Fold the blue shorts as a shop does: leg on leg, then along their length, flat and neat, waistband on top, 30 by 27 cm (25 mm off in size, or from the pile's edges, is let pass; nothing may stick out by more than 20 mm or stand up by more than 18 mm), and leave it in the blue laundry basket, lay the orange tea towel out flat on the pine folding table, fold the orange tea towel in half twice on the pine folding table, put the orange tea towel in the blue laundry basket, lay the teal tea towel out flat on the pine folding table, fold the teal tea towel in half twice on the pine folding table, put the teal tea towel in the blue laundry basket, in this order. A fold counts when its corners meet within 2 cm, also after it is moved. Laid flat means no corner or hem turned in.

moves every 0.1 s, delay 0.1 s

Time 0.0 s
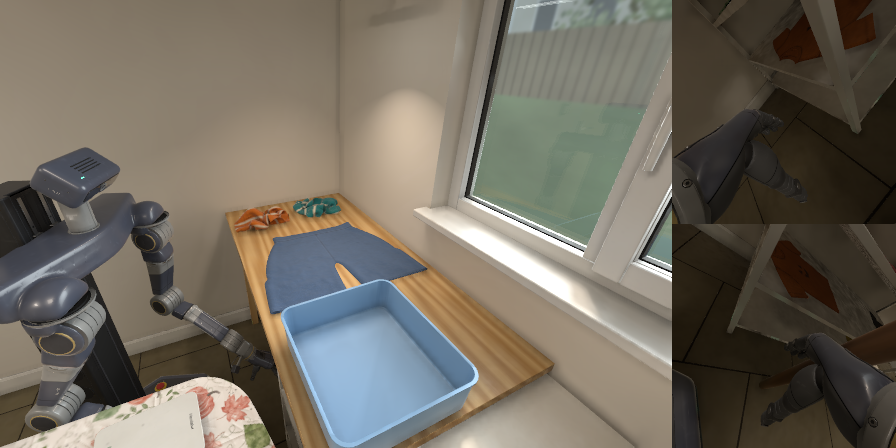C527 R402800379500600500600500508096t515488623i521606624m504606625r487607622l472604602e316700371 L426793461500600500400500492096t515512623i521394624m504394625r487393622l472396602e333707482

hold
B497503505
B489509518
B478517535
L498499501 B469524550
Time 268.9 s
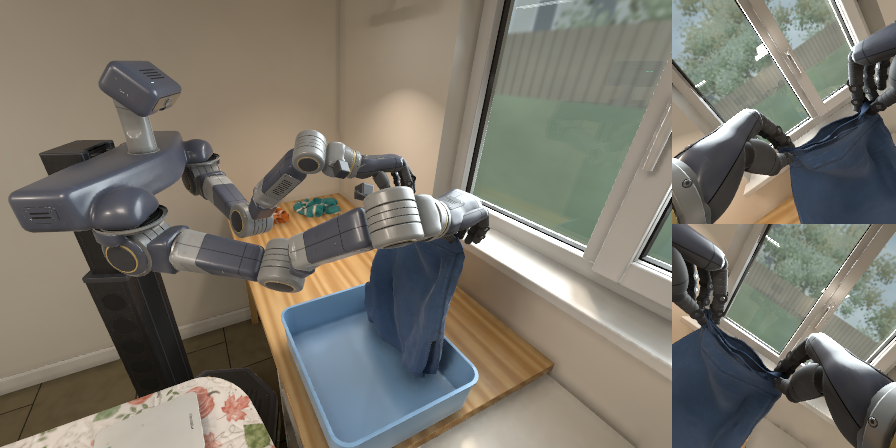C527 R553572372539583541569444547000t516536624i522552626m506550626r488547622l472549609e472591375 L537568407556583503419555480000t514461625i524449626m507448627r488453621l472451609e440594434

R489510496498500502500 L490506495500500502500
R489510496498500502500 L490507495499500502500
R489510495499500502500 L489507495499500502500
R489510495499500502500 L488507495499500502500
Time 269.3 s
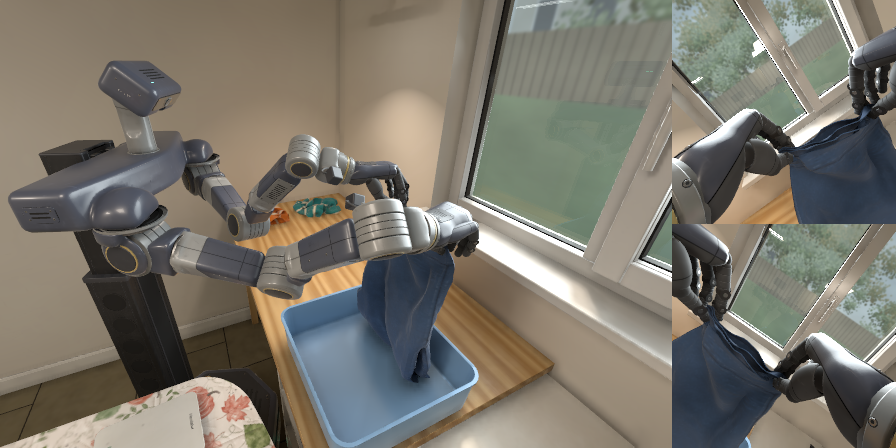C527 R549577370536584540570448548000t516536625i522552626m506550626r488547622l472549609e471596375 L533572404553585503417552479000t514461625i524449626m507448627r488453621l472451609e438596433

R489509495498500502500 L488507495499500502500
R488509495498500502500 L488507495500500503500
R488509495498500502500 L489507495500501503500
R488509495498500502500 L489507495499500502500
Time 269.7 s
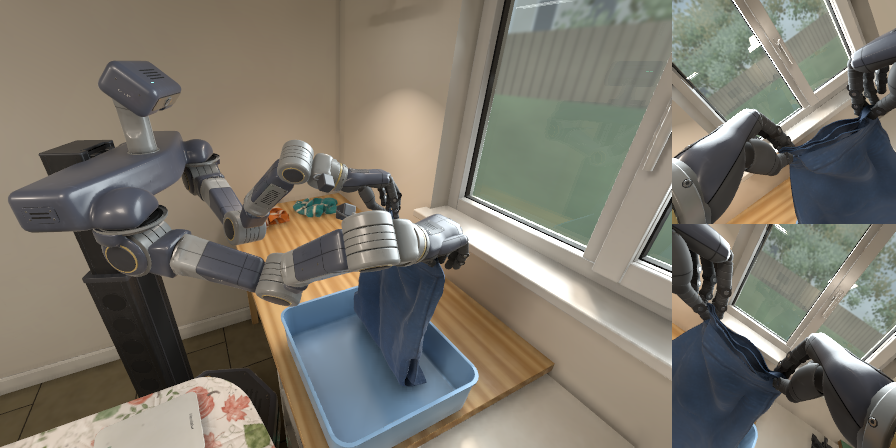C527 R544581367533586537572451549000t516536625i522552626m506550626r488547622l472549609e471599375 L529575401550587502415549480000t514461625i524449626m507448627r488453621l472451609e436598431

R489510495498500502500 L488508495499500502500
R489510495499500502500 L488508495499500502500
R488509496499500502500 L488508495499500503500
R488509496498500502500 L489507496499500503500
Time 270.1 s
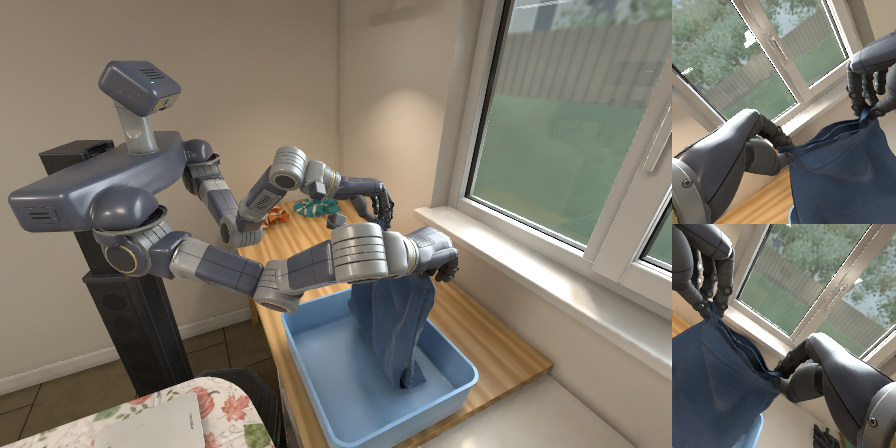C527 R540586364531588536573454550000t516536625i522552626m506550626r488547622l472549609e470603374 L524580399547588501414546479000t514461625i524449626m507448627r488453621l472451609e433601430

R489509496498500502500 L488507496499500502500
R488509495498500503500 L488508495499500502500
R488509495 L488508495500500503500
R489509496498499502500 L489507496500500503500
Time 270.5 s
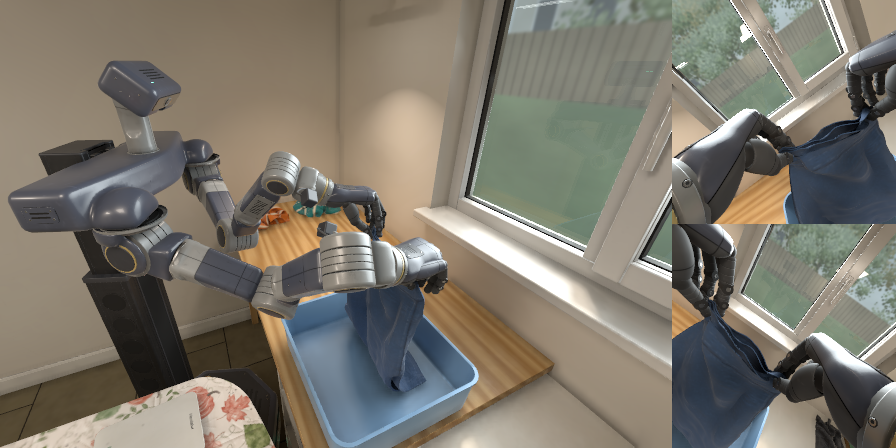C527 R535591362528590534575458551000t516536625i522552626m506550626r488547622l472549609e468606373 L519584396543590500412542478000t514461625i524449626m507448627r488453621l472451609e431603429

R493505498 L493503498
L497500500
hold
hold
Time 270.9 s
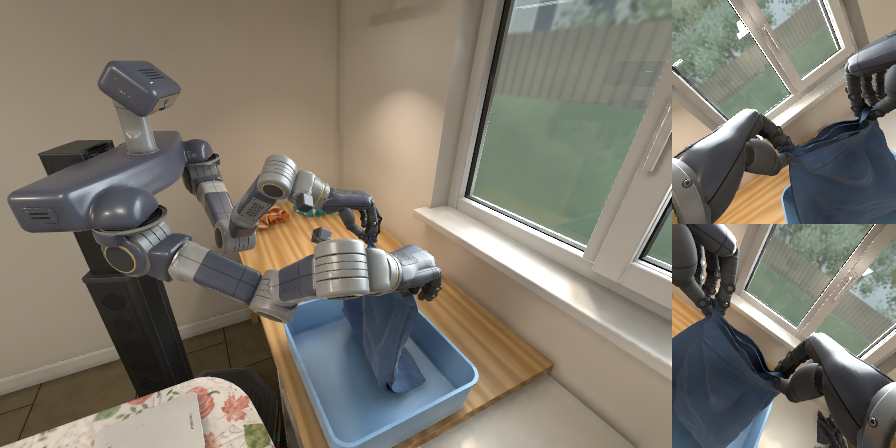C527 R533592361526591533575459552000t516536625i522552626m506550626r488547622l472549609e468607373 L518585395542591500411541478000t514461625i524449626m507448627r488453621l472451609e430603429

hold
hold
hold
R499499501
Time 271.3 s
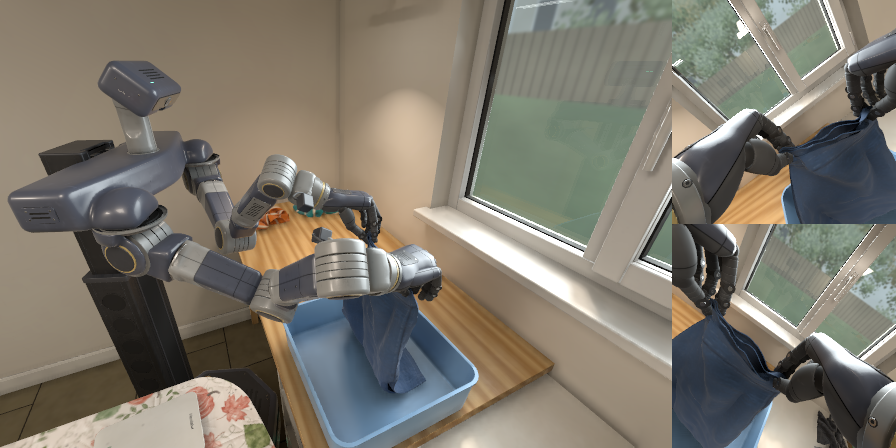C527 R533592361526591533575459552000t516536625i522552626m506550626r488547622l472549609e468607373 L518585395542591500411541478000t514461625i524449626m507448627r488453621l472451609e430603429

hold
hold
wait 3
R494503497 L494502498
R490506493 L489505494e492503496
